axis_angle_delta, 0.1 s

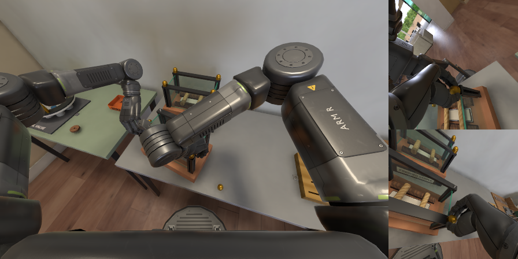R 308 14 216, 0 0 -100, 74 -67 0, 17, tips 16 29 124, 21 60 125, 4 62 125, -12 56 122, -28 58 109. L 426 239 215, -4 -15 -99, 98 -20 -1, 17, tips 15 -29 124, 21 -59 125, 5 -62 125, -12 -55 122, -28 -57 109. Base. Head 0 51. Camera 70 2 656, 62 0 -79, 0 -100 0

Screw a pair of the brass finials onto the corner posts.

right position: -0.2 -0.2 0.1; rotation: -0.12 0.12 0.99 0.5; gripper: 0.2; thumb: 0.0 1.1 -0.3; index: -0.1 -0.6 -0.2; middle: 0.0 -0.5 -0.1; ring: 0.0 0.0 0.0
left position: 0.0 -0.2 0.2; rotation: -0.12 0.12 0.99 0.5; gripper: 0.2; thumb: 0.0 -1.2 -0.3; index: -0.1 0.7 -0.2; middle: 0.0 0.4 -0.2
base: 0.0 0.0 0.0
head: 0.1 0.0
